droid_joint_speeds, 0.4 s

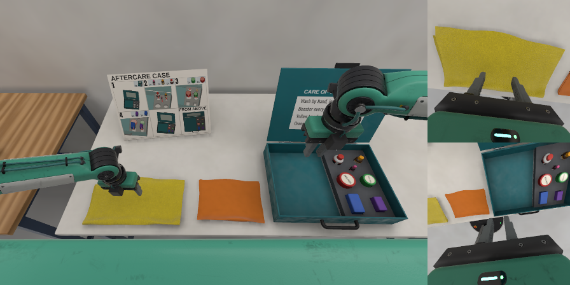R joints 111 62 -118 133 -91 76 -112, 420 -270 331, 1 0 -100, 1 -100 0, 24. L joints 59 63 -99 119 57 -66 62, 403 302 91, 1 -1 -100, -4 -100 0, 60. Torso joints 806. Base. Head 0 54. Camera 127 0 787, 58 0 -82, 0 -100 0

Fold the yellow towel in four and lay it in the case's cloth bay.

[0.00, 0.00, 0.00, 0.00, 0.00, 0.00, 0.00, 0.78, -0.21, -0.17, -0.03, -0.27, -0.16, 0.16, 0.08, 0.45, 0.001, 0.000, 0.000, 0.000, 0.00, 0.00]
